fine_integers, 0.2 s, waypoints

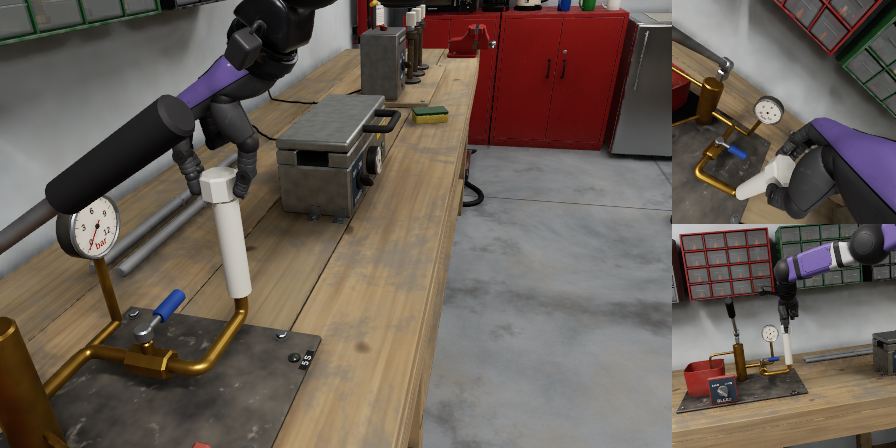R 605 422 1098, 0 0 -100, 99 -11 0, 33, tips 15 22 122, 24 70 123, 6 71 123, -8 28 65, -17 31 57. Camera 340 863 1306, 26 -84 -47, -96 -28 -4
60540,42204,109778,-23411,-20921,-27,3345,1525,2179,12206,2391,6992,12290,593,7057,12279,-773,2845,6489,-1703,3142,5672

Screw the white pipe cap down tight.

60444,42177,109779,-22380,-22019,-26,3811,1525,1879,12206,2391,7292,12290,593,7357,12279,-773,2845,6389,-1649,3103,5785
